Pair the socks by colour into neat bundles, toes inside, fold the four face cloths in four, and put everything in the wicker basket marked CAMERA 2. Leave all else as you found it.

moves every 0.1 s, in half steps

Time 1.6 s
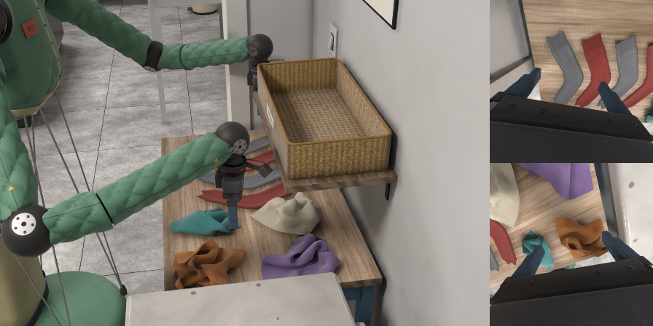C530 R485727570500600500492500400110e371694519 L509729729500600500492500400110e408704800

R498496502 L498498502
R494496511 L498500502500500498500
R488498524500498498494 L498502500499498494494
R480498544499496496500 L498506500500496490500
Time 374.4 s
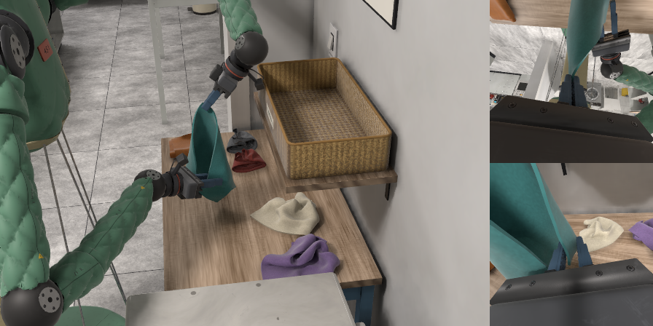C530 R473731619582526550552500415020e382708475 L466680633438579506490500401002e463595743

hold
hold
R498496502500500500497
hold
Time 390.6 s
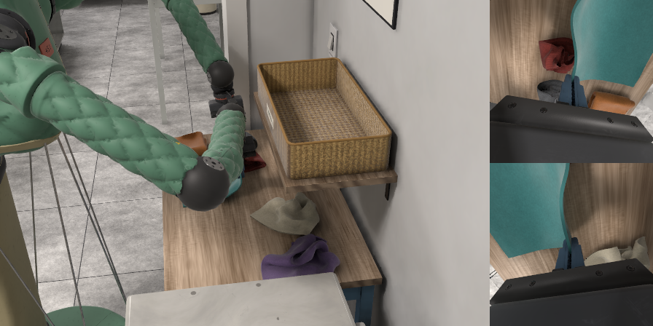C530 R489750651509599511599490511003e466671522 L482742703512599491401511489002e416623799

R488498496500500498500 L486498498
R476498494 L474498496502498498500
R462496492498498496500 L458496496
R454498490498496494500e498502498 L448496494504498496500
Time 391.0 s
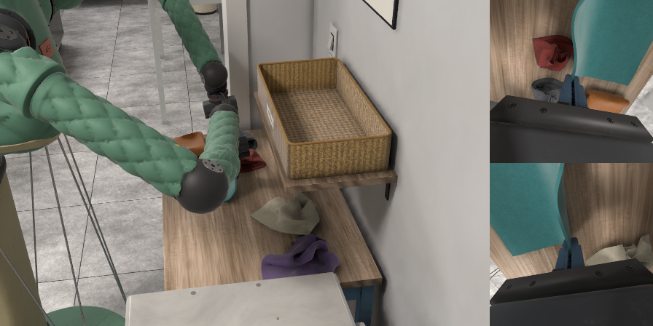C530 R483750650511599511599488512003e465672521 L476742703513599492401512488002e413624801

R448500492e498502500 L446498494504496496500
R452500492498498496500e496506500 L446500494504496496500
R456500490496498496500 L448500492504498496500
R458500492496498496500 L450500492504498496500
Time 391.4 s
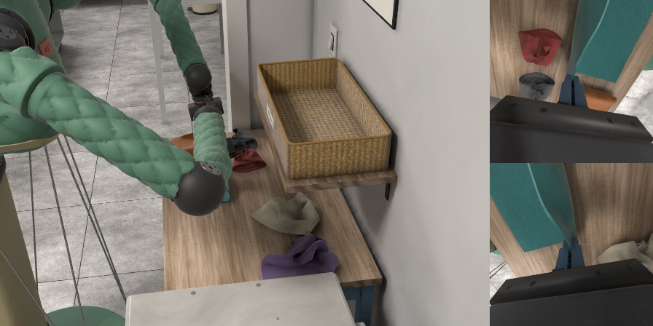C530 R473750649514599509598485514003e464672520 L465742702516599495402515487002e409626803

R460500492498498496500 L454500494504496496500
R462500494498498494500 L454500494504496496500e494508504
R464502492500498490500 L454504494504498492500e492512504
R466504492502498486500 L456508494504500486500e488520504
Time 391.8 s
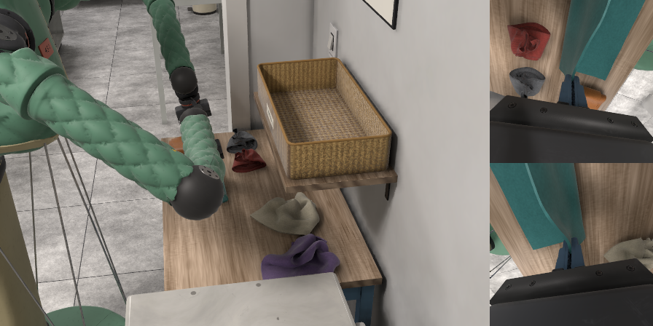C530 R466751647519598509597480515003e463675519 L456744701521598498403520485002e406628805

R468510492502498482500 L456516492502500482500
R470514494502500480500 L458522492502500480500
R474518496502500478500 L462526492504500478500
R478516496504500478500 L466528492504500478500
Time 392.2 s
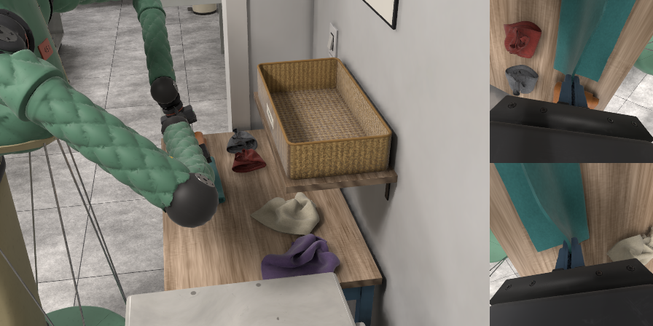C530 R460754647533594510593466515003e460679519 L448749700535594500407534486002e401635806

R480516494504500482500 L472526492504500482500
R482516494502500484500 L474524492502500486500
R486514496502500486500 L476522494502500486500
R486514496502500486500e494512506 L478524496502500486500
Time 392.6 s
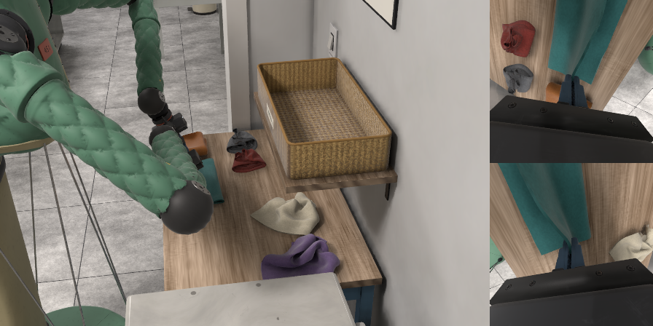C530 R457758646543590512589456514003e457684519 L442755699545589502412544486002e398643806

R488514496502500486500 L480522496502500486500
R490512498502500486500 L482522496502500486500e502524492
R492512498502500488500 L486520496502500488500e504522492
R492512498502500492500 L488520496502500492500
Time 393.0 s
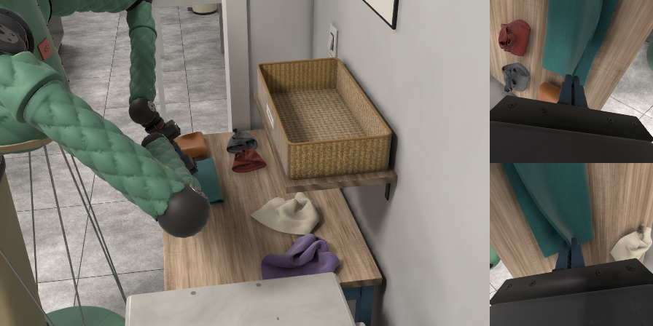C530 R455761646551585513584448514003e456686519 L439760698552585503416552487002e398649804

R492512496502500494500 L490518498502500494500
R494510498502500494500 L490516498502500494500
R494510498502500494500 L492516496500500494500
R496510498500500494500 L492514496500500494500
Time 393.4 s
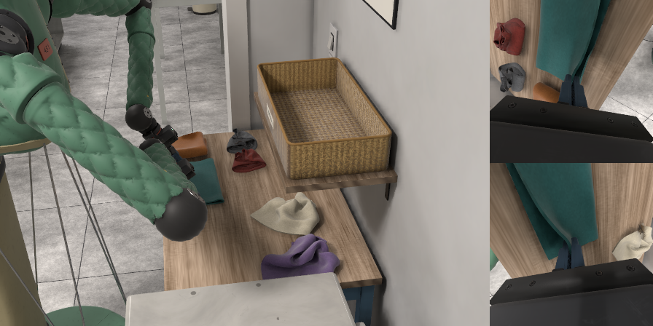C530 R454764646554583514582444513003e454689519 L438764698556583503418556487002e397654803

R496508498500500494500 L494512498500500494500
R498504498 L496508498502500496500
R498502498 L498502498
hold
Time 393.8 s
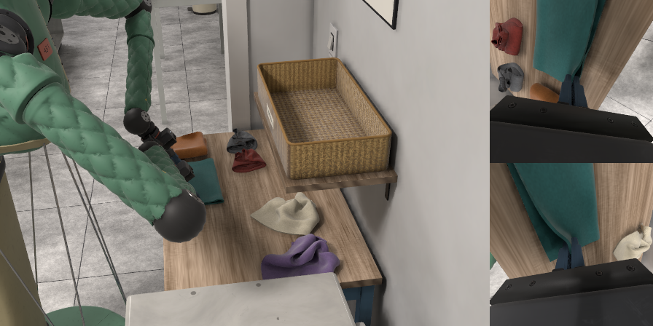C530 R454765646556582514581443513003e453690520 L437766698557582504419557487002e397656803

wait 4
L498498500
hold
hold
hold
R498496498500500500510 L500496498500500500510
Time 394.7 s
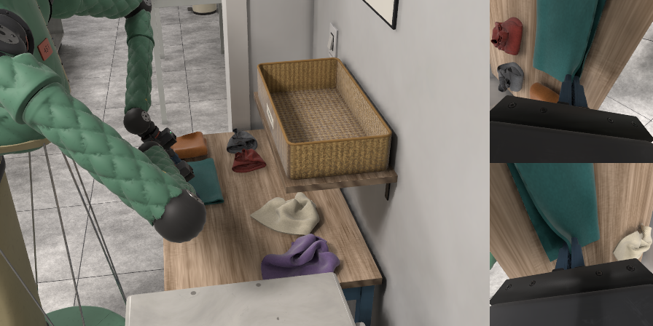C530 R454765646556582514581443513003e453690520 L437766698557582504419557487002e397656803

R496496498 L498494498
R494494498
R490492496 L494494498
R480490494 L492492498
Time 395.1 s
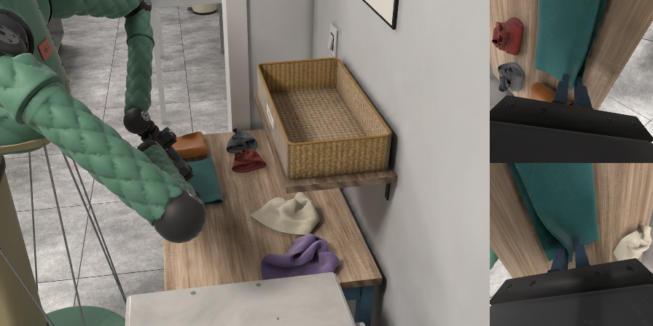C530 R453765645556582514581443513013e453690520 L437765698557582504419557487012e396655803

R470488494500500500503e500500502 L488492496e488504504
R462488494e498502504 L486492496
R458486494e496506502 L484490496
R458484492 L484488494
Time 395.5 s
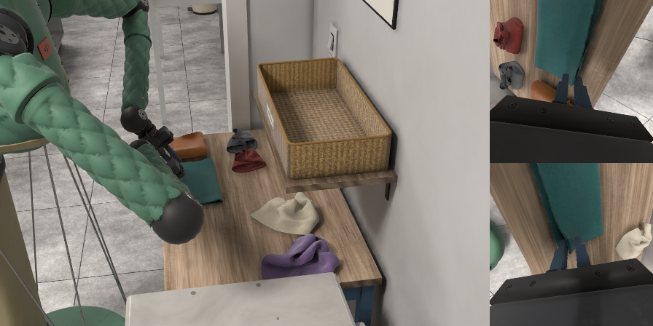C530 R445762644555582514581443513016e452691520 L435764698557582504419557487012e394656804

R466480492500500498507 L484486496500500500508
R472468494 L484474500
R478460496500500500505 L486462504500500500514
R486456498502502502500 L488454510
